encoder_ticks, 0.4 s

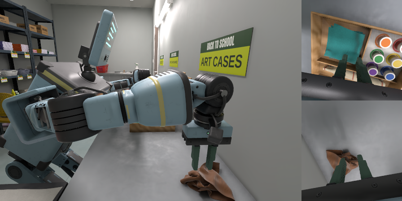R joints 143 46 -99 61 101 -99 -81, 627 -414 133, 0 5 -100, -100 -10 -1, 29. L joints 128 54 -71 125 105 -99 80, 421 202 117, 2 -13 -99, -10 99 -13, 22. Torso joints 275. Base. Camera 495 -791 398, -3 97 -23, 100 3 2
3679,2573,922,2743,3203,922,1131,29,3502,2657,1240,3468,3241,925,2954,22,275,0,0,2048

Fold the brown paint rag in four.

3674,2566,925,2743,3202,925,1121,32,3503,2657,1240,3467,3240,923,2952,22,275,0,0,2048
